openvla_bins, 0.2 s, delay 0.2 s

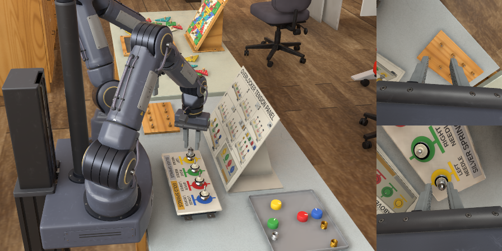R 12 65 1700, -2 87 48, -97 -14 22, 27. L -141 -132 1870, -2 87 49, -74 -34 58, 39. Base. Camera 1839, 1 -87 -49

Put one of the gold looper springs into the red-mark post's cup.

146 142 99 128 138 134 69 128 128 128 128 128 128 91 128 128 128
